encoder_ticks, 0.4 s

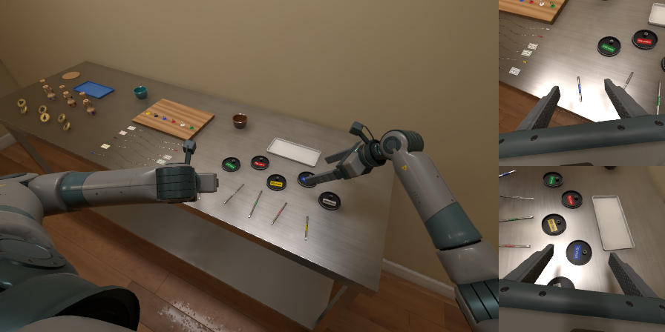R joints 51 9 -44 77 -118 75 -32, 715 84 952, 16 62 -77, 97 -25 0, 111. L joints 23 61 -45 142 18 -101 -93, 492 394 952, 56 32 -76, 49 -87 -1, 90. Torso joints 799. Camera 128 39 1525, 62 32 -72, 45 -89 0
2626,2149,1544,2925,702,2904,1683,111,2309,2744,1534,3658,2253,904,994,90,799

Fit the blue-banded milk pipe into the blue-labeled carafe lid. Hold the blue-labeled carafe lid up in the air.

2621,2119,1528,2873,690,2870,1658,80,2280,2759,1529,3606,2231,986,997,50,798
